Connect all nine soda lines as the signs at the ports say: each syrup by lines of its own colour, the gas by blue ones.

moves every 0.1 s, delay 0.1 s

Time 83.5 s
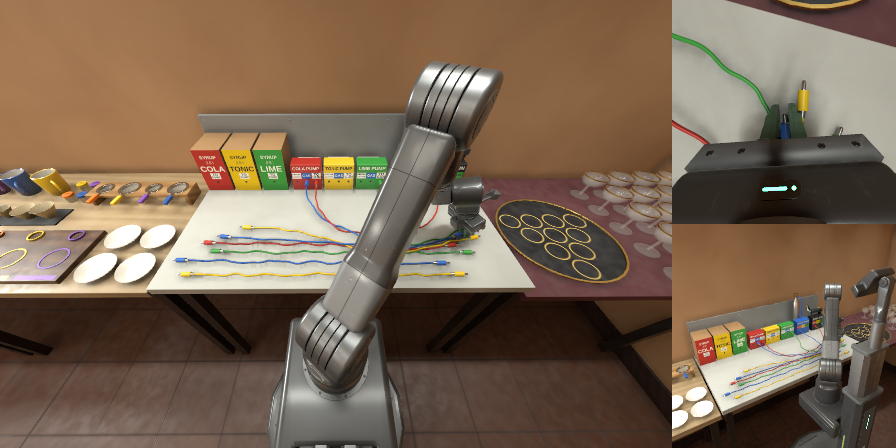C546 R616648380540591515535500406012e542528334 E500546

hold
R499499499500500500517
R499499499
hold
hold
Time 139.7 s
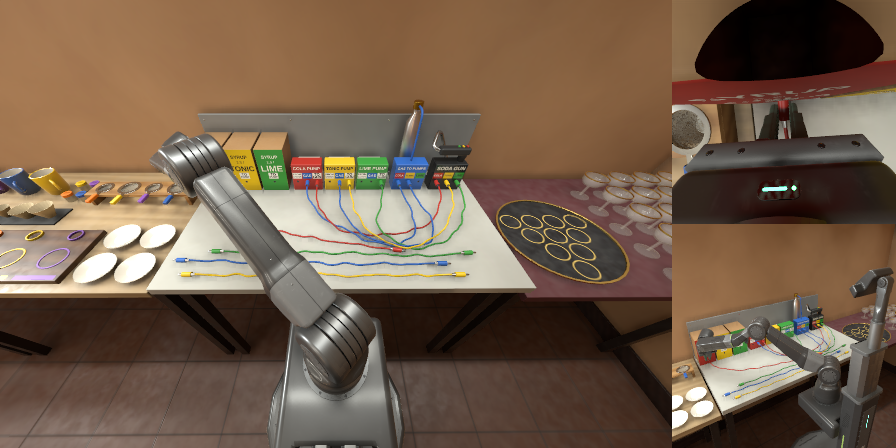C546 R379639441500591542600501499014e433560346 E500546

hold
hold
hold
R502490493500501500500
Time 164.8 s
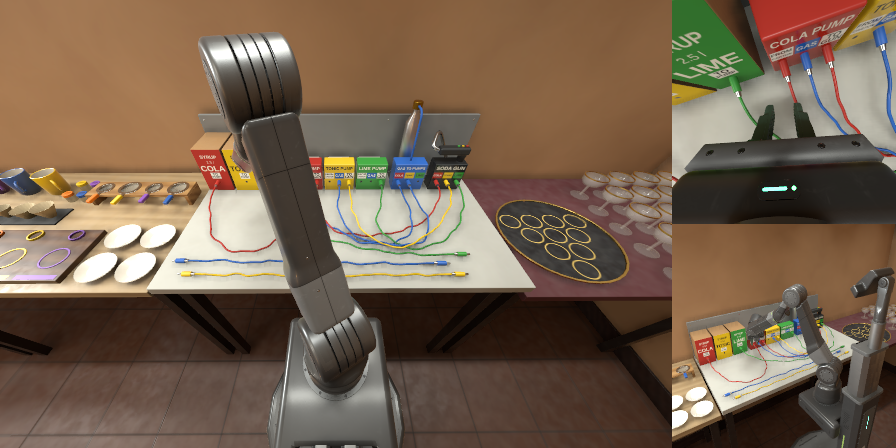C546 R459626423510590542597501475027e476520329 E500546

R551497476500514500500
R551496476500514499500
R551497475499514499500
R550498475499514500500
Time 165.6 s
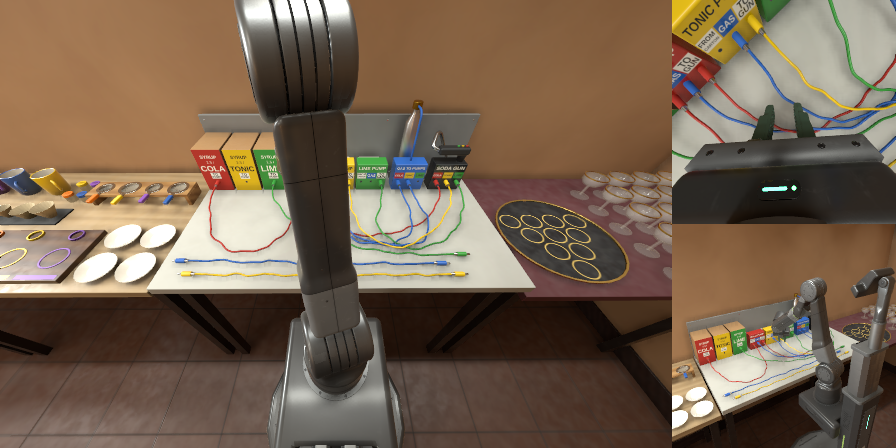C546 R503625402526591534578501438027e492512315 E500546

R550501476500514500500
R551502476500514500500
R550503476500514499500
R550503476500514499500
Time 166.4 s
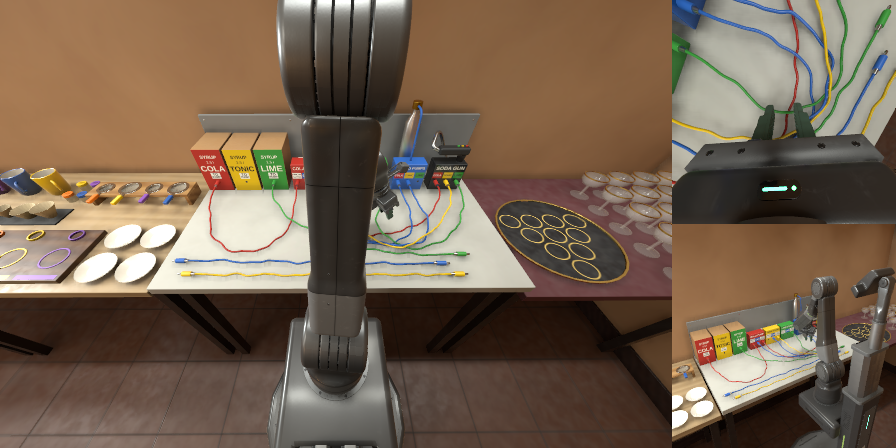C546 R547627382537591520546501411027e503510308 E500546

R549506476500513499500
R549506477500514499500
R549506477500514500500
R549506477500514500500
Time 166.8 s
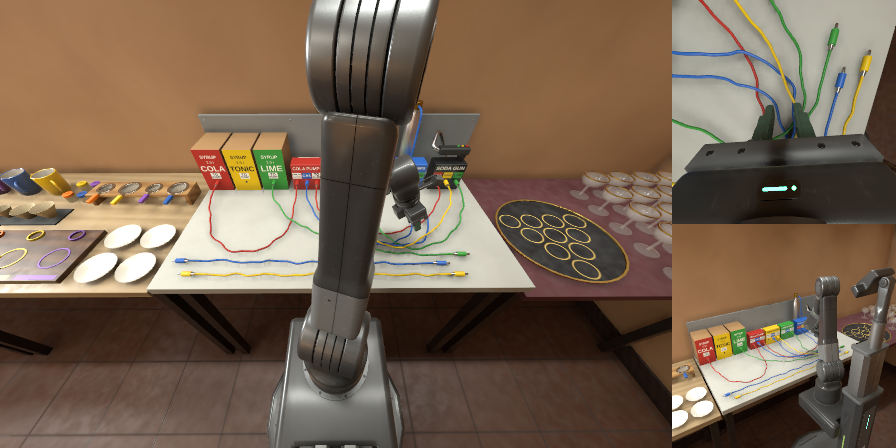C546 R568630371540591512527501404027e510511310 E500546

R549506477500514499500
R549506478499514499500
R545506479499512499500
R538505482500510499500
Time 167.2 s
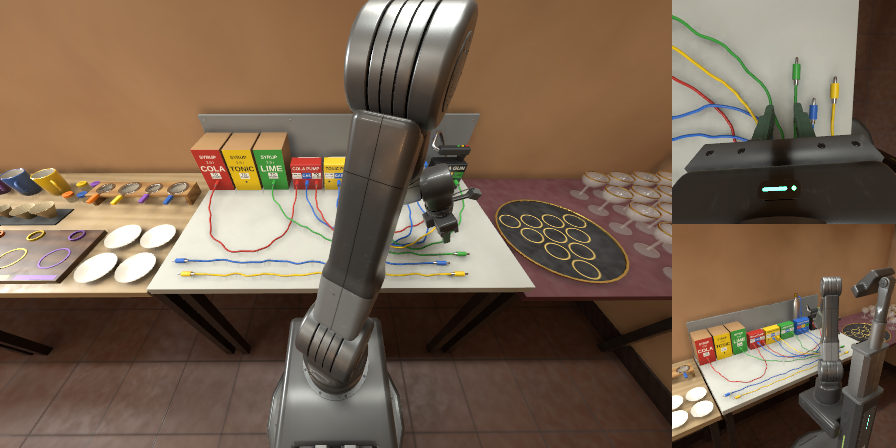C546 R589633361542591503507500400027e519513314 E500546

R522502490500506500500
R507500497
hold
R499499500500500499500
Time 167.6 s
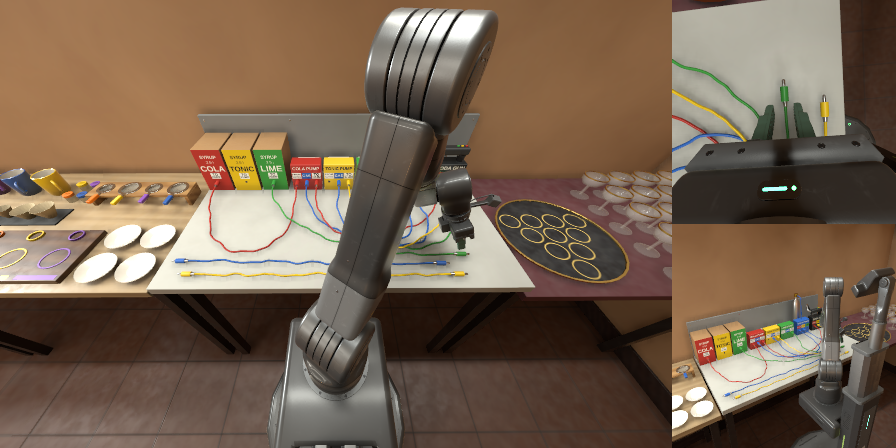C546 R597634357542591500499500400027e525515316 E500546

hold
hold
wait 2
R498500500
R498500501
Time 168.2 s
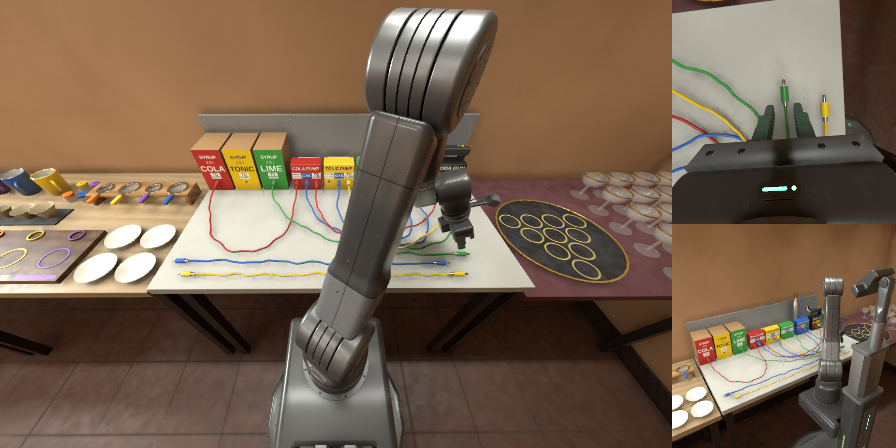C546 R597634357542591500499500400027e525515316 E500546

hold
R499499500
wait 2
R507516498
R514532497
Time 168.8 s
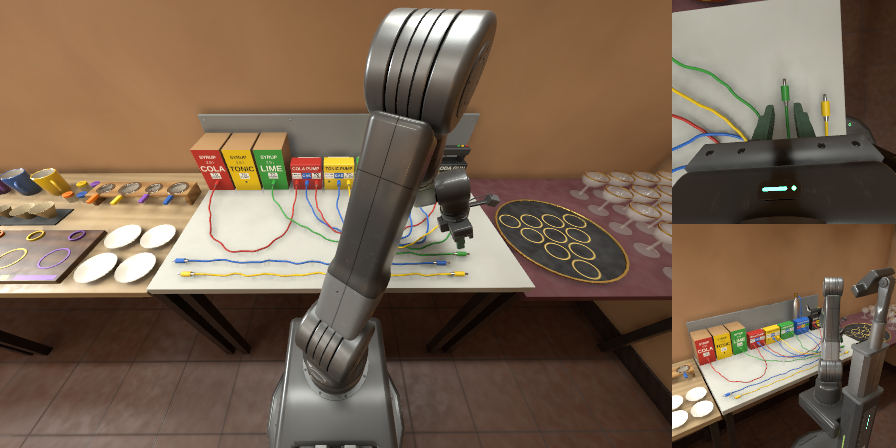C546 R596634358542591500499500400027e524515316 E500546

R516535498500501500500
R512527499
R506515499
hold
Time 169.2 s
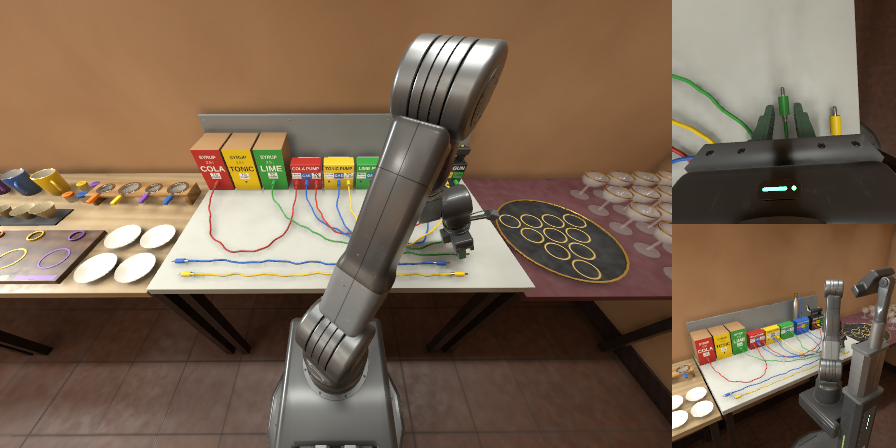C546 R603647357542591499498500400027e535521325 E500546

R499500499
R500501499
hold
hold
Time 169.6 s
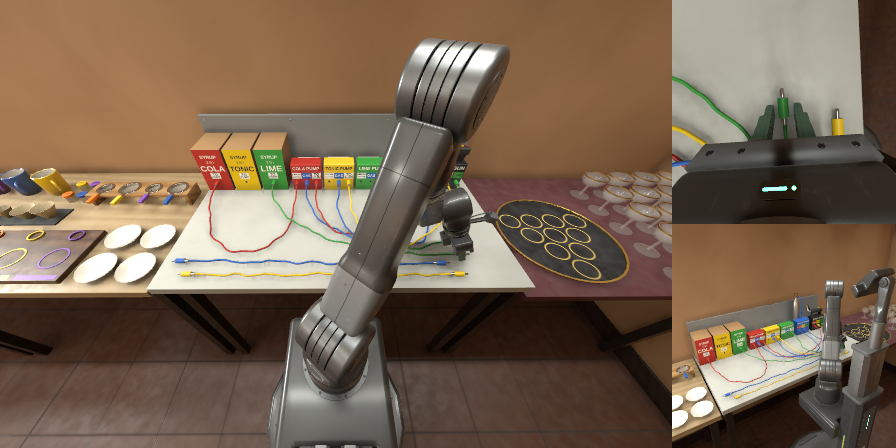C546 R603648357542591499499500400027e536521325 E500546

hold
R499499500500500500473
hold
hold
R499500499
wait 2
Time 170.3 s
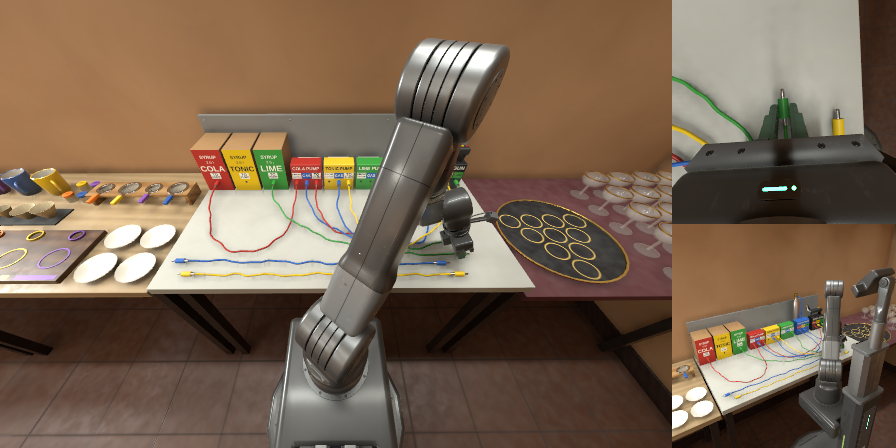C546 R603648357542591500499500400014e536521325 E500546

R499498499
R497483500500495500500
R493466502500490500500
R484461508500486500500
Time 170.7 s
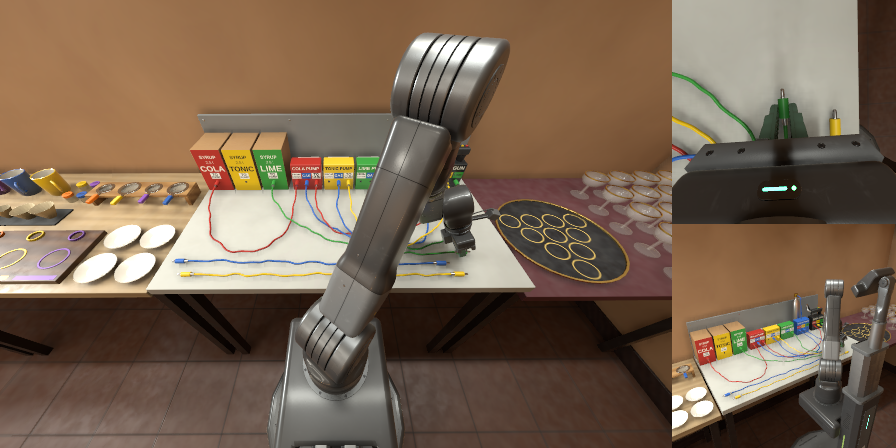C546 R602644357542591502504500400014e534520323 E500546

R477468518500483500500
R471480526500481500500
R467490531500481500500
R466494532500482500500
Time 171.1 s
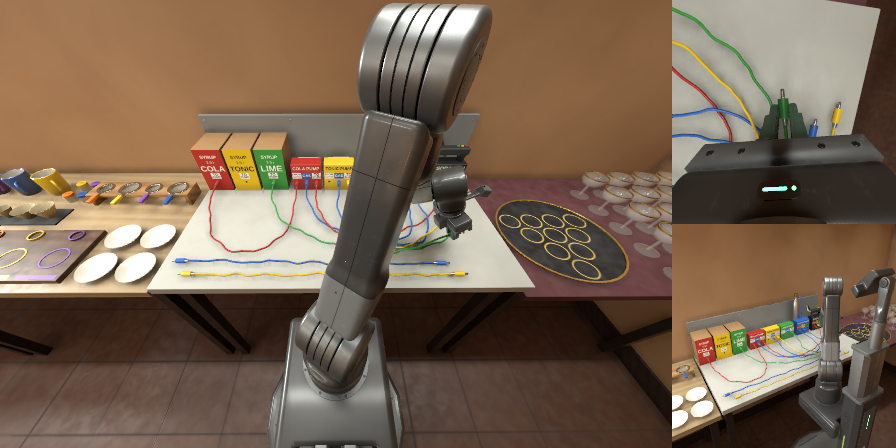C546 R592632366541591512529500404014e523514315 E500546

R465495533500482500500
R465496533501481500500
R465496532501481501500
R466497532500481501500
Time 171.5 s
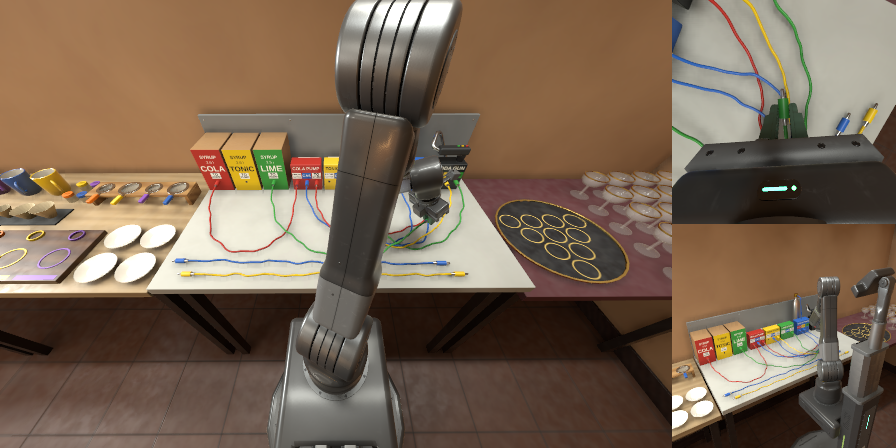C546 R577630380536590523554500416014e516513316 E500546

R465498533500481500500
R465500532500482500500
R465500532501482500500
R465501532501481501500
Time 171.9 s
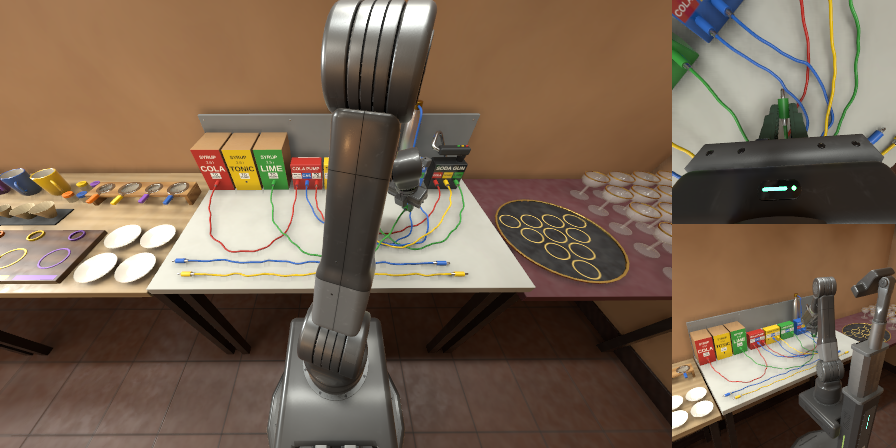C546 R562630395528590532575500434014e512513318 E500546

R465502532500481501500
R466503532500481500500
R465504532500481500500
R465504531501482500500
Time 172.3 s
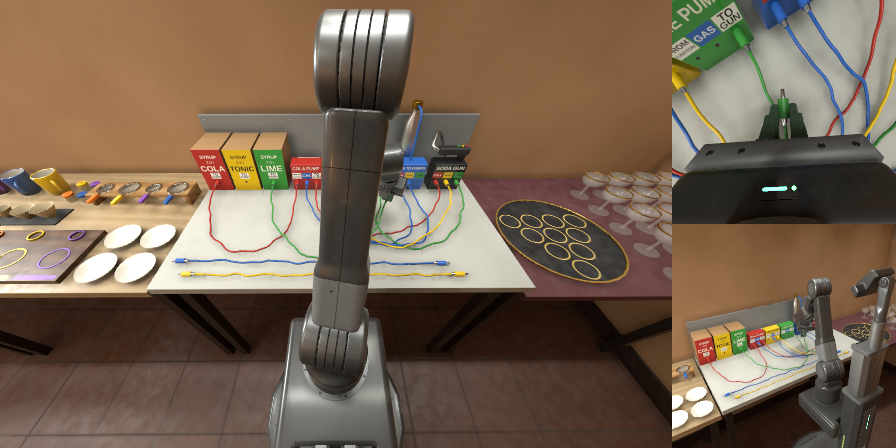C546 R547631409518590539591500458014e509515324 E500546

R466504531501482500500
R468505530500482501500
R471506529500483501500
R479507525500486500500
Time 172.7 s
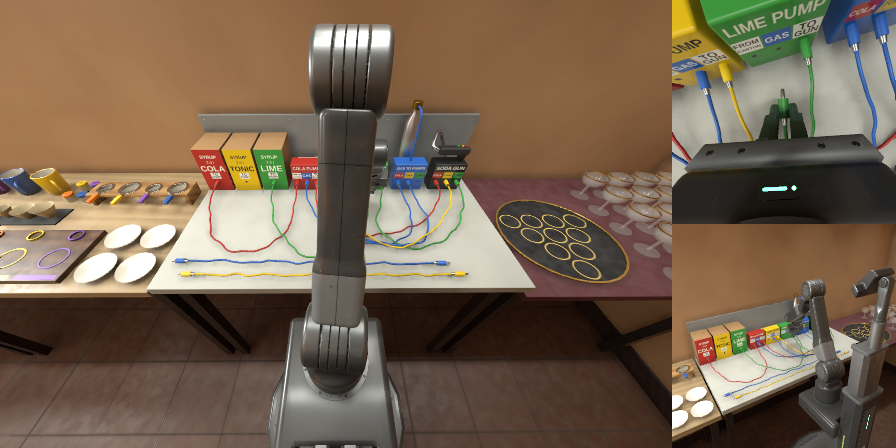C546 R533634423507590542599500484014e506518332 E500546

R488509521500489500500
R495510518501493500500
R499510516501496500500
R500506509500498500500
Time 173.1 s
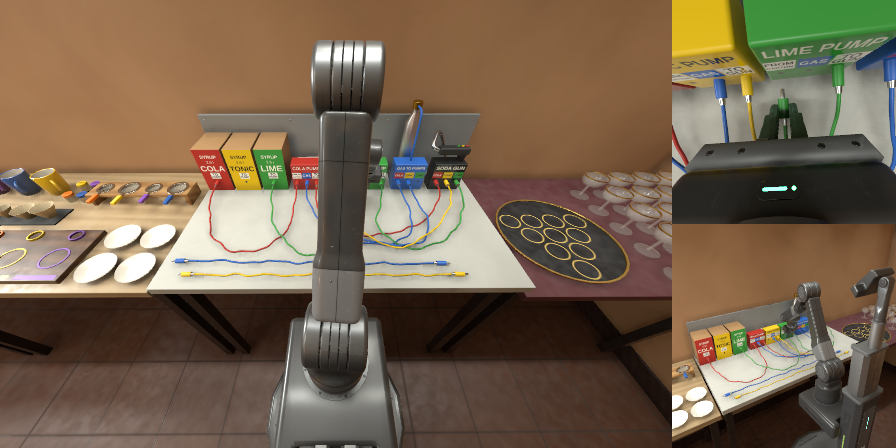C546 R528638432501590543600500499014e506523340 E500546

R500502503
hold
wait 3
R501499499
hold
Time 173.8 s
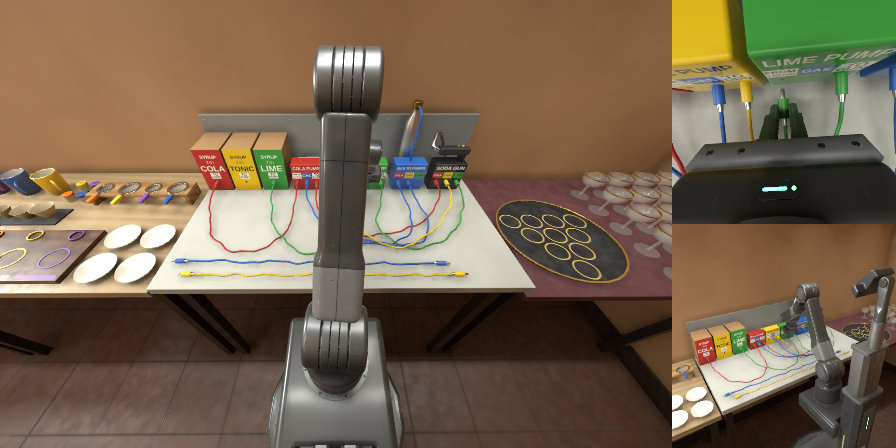C546 R528639434500590543600500500014e506525343 E500546

hold
hold
R500498503
R500498507
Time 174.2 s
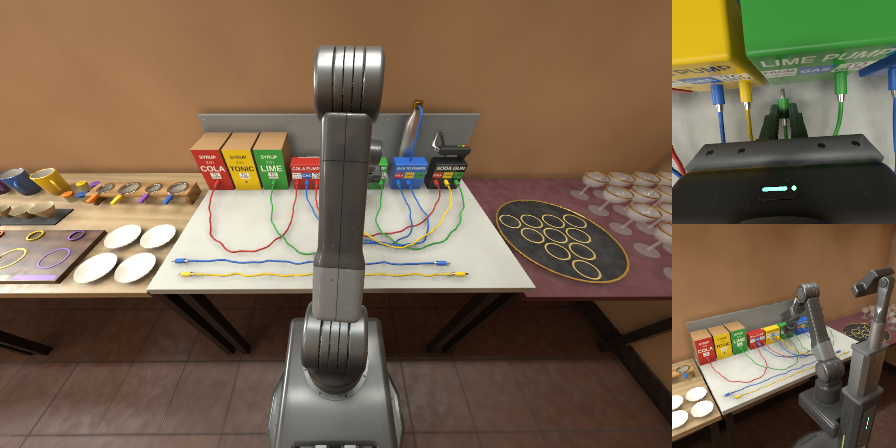C546 R529639434500590543600500500014e506525343 E500546

R500499509
R500500510
R500500510501500500500
R500500511502500500500
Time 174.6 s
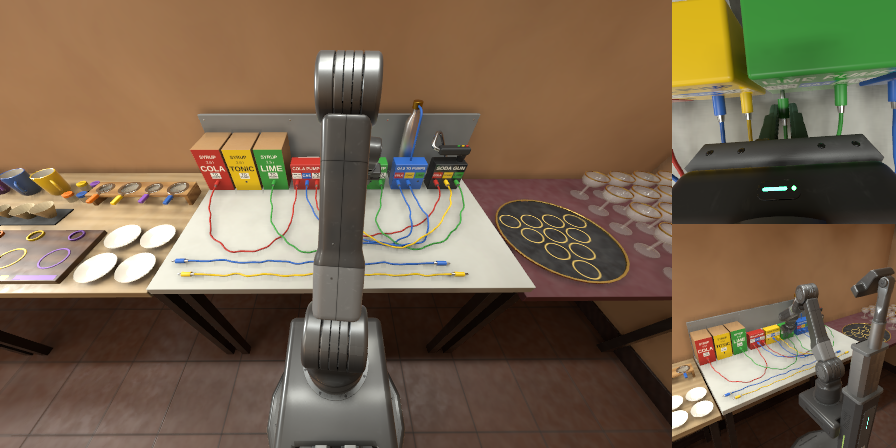C546 R529639438500591542600500500014e507526346 E500546

R500501513503500500500
R500501514503500500500
R501502516504500500500
R501502518
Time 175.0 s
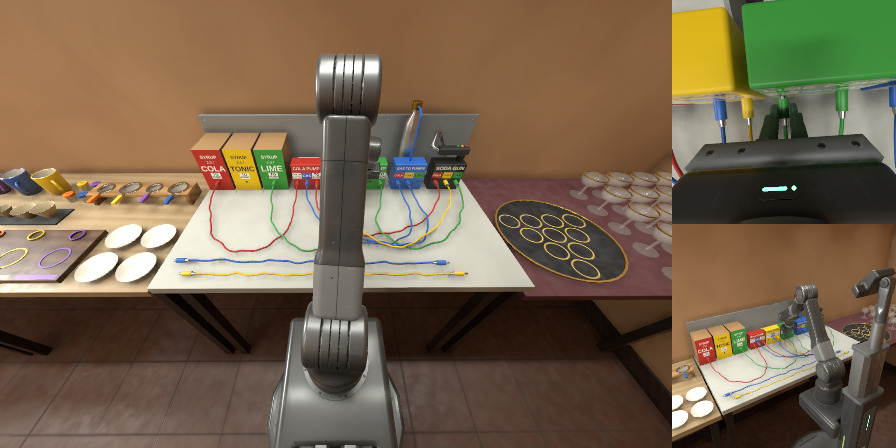C546 R529639441499590543600501500014e507527349 E500546

R501502516504500499500
R501502513
R501500506501500499500
R501498498499500500500
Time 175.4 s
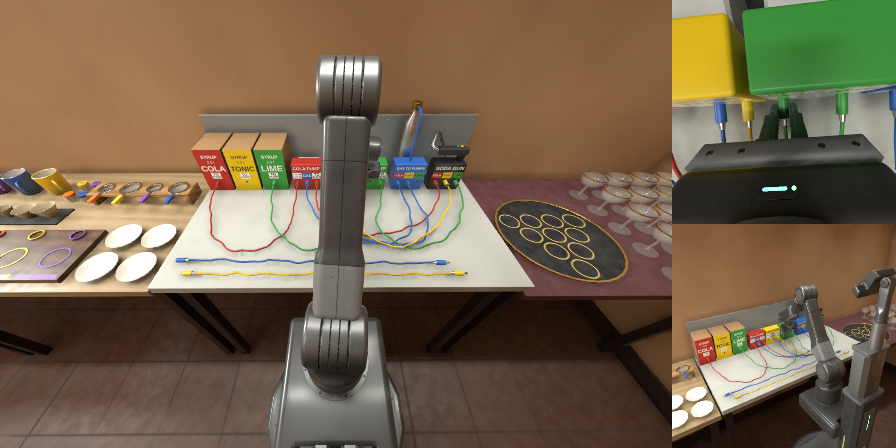C546 R529639442500590543600500500014e507528349 E500546

R500498497
R500498497
hold
hold
R500498498500500499513
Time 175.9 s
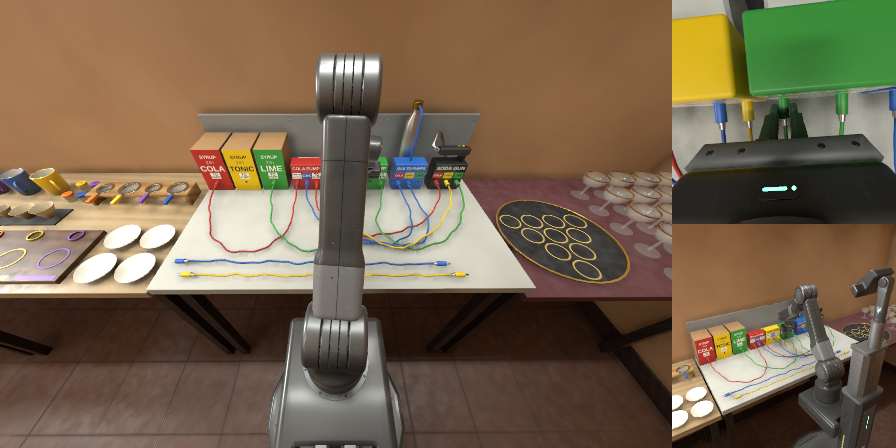C546 R529639441499591542600501500014e507527347 E500546

hold
R500498497500500500500
hold
R501492493500502500500
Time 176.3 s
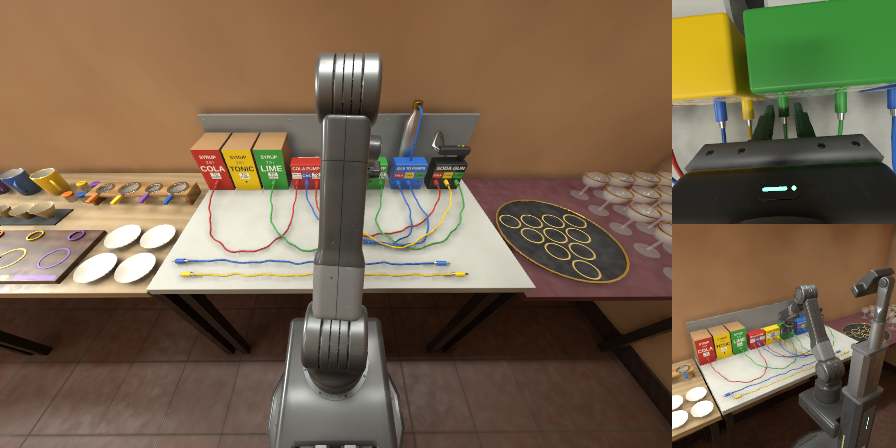C546 R529639440500591542600500500027e507527347 E500546

R501477484500506500500
R504470473500510500500
R509474467500515500500
R515483465500518500500
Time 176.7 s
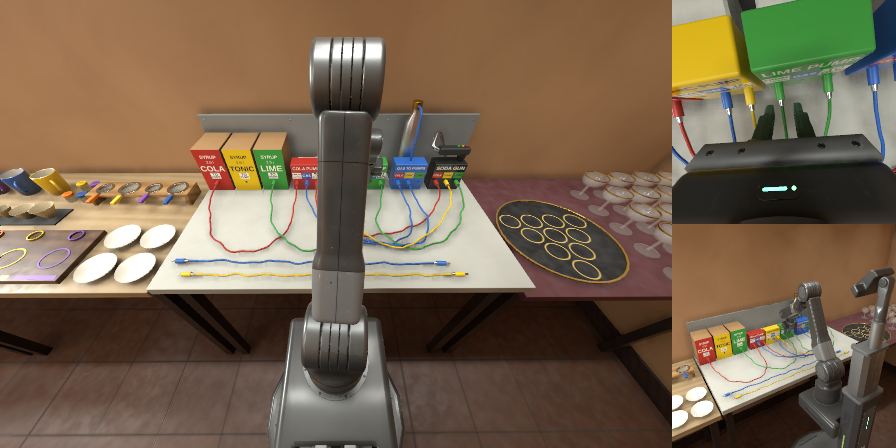C546 R530630432504591542599500489027e506522339 E500546

R519490464500519500500
R521495463500519500500
R521496462500518500500
R521496462500518500500
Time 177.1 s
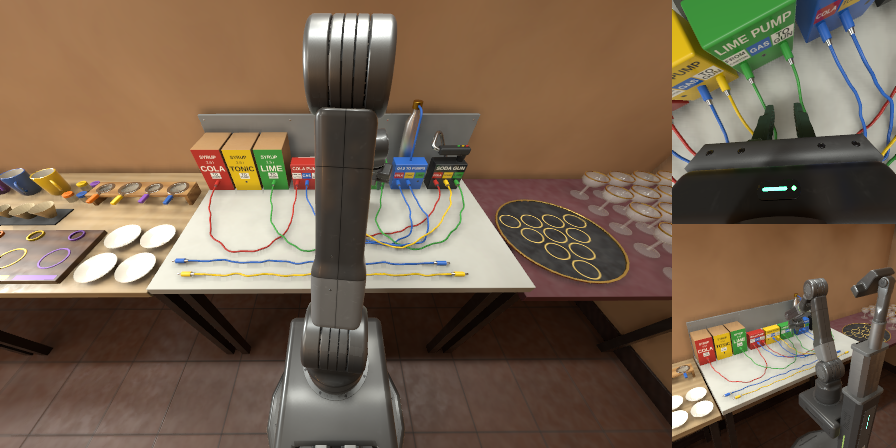C546 R538626417516591539592501462027e506516327 E500546

R522496462500519500500
R522498462500519499500
R521499462500519499500
R521500462499519500500
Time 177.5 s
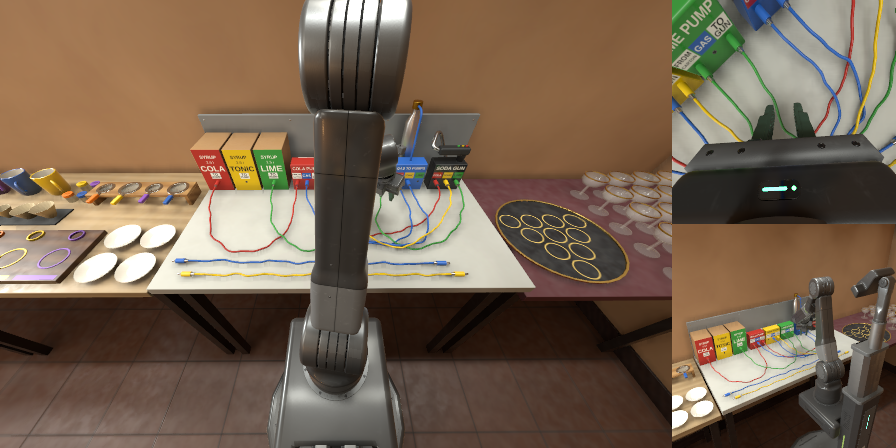C546 R548625400526590534578500438027e506512317 E500546

R521502462499519500500
R521503462500518500500
R521504462500518500500
R521505462500519500500
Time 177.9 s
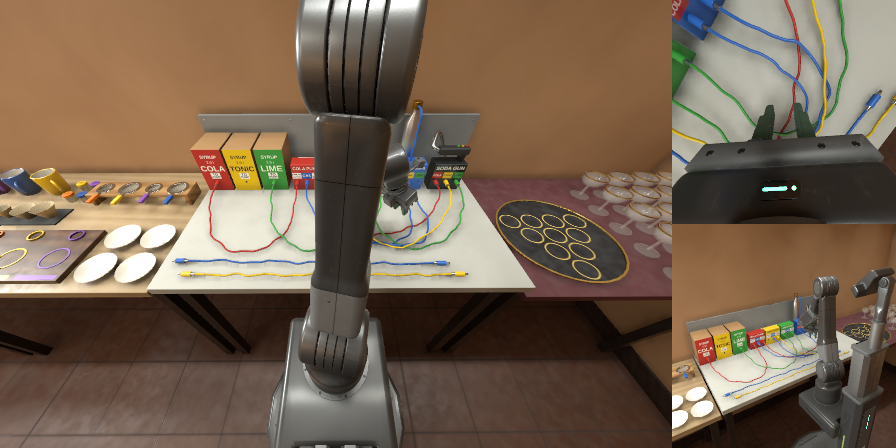C546 R557626384534591525558501419027e507510310 E500546

R521507463500519500500
R521507463500519500500
R520508463499519499500
R520509463499518499500
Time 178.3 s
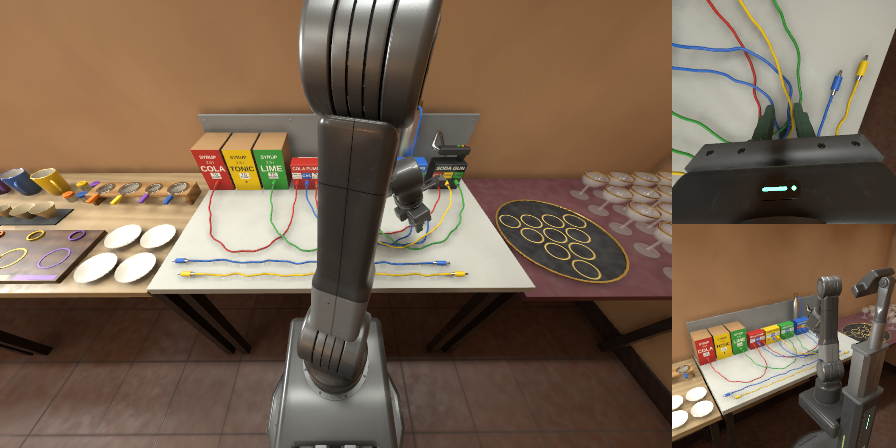C546 R566629368539591514532501405027e509510307 E500546

R520509463500518500500
R519509465500518500500
R518508468500516500500
R513505477500512500500
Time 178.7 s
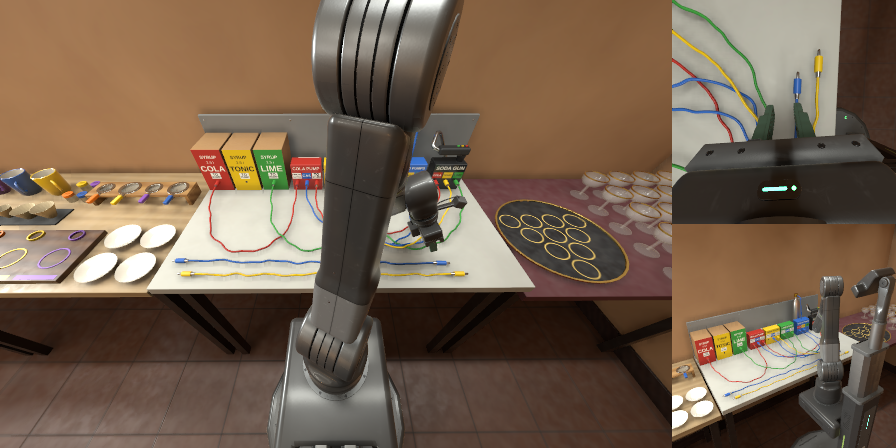C546 R575633352542591503506500400027e512510306 E500546

R505502489
R500500498
hold
hold
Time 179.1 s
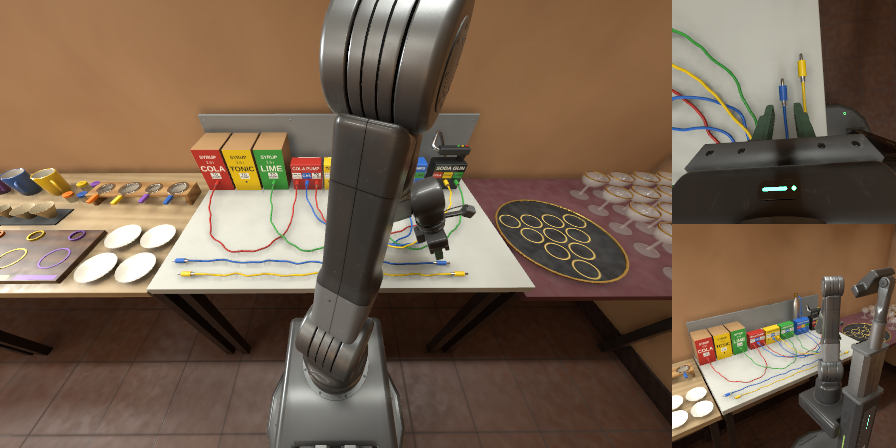C546 R577634348542591500498501400027e514510306 E500546

hold
hold
R499500500
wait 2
R507516500499501499500
R515532500
R516536501
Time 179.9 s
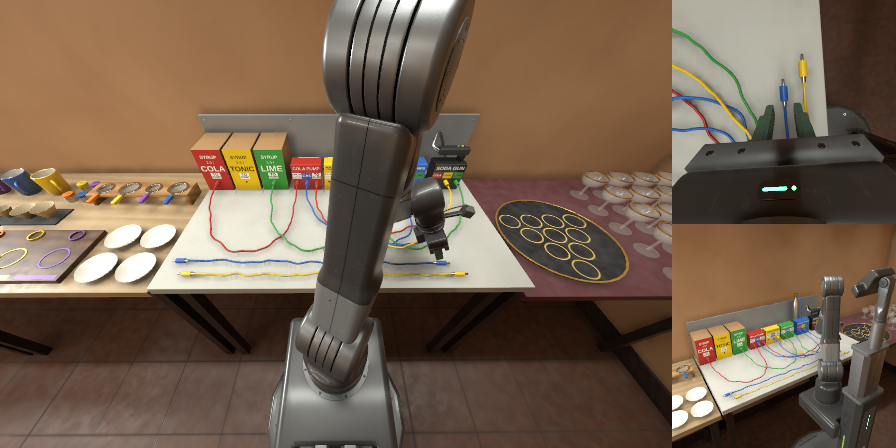C546 R579637348543590499498500400027e516511309 E500546

R512527500
R506515499
hold
hold
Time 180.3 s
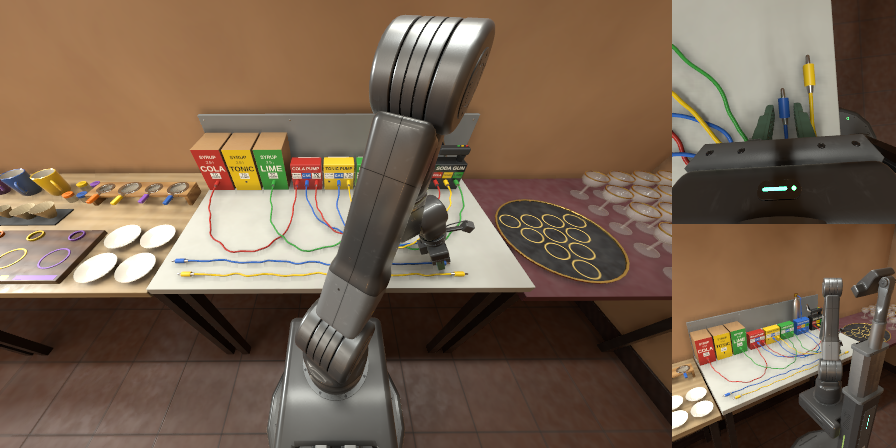C546 R584649348543590498498499400027e527516319 E500546

R499500500500500500473
hold
hold
hold
hold
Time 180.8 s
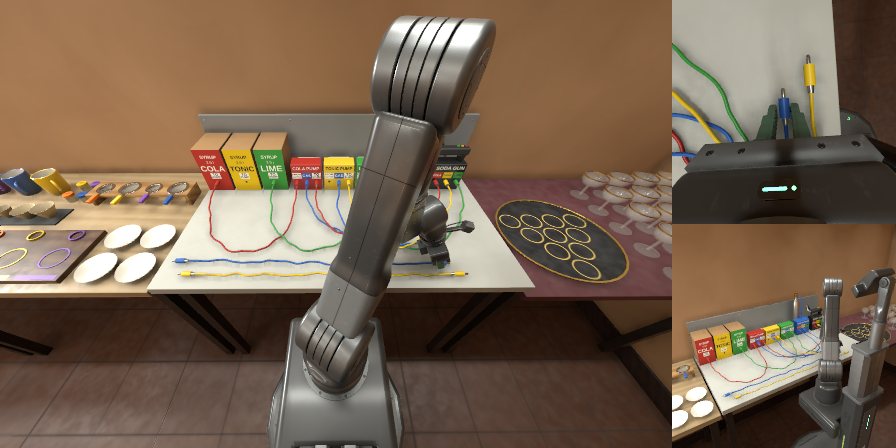C546 R584649348543590499498500400015e527516319 E500546

hold
R499498499
R498484499500495500500
R496468501500489500500
R495463508500485500500
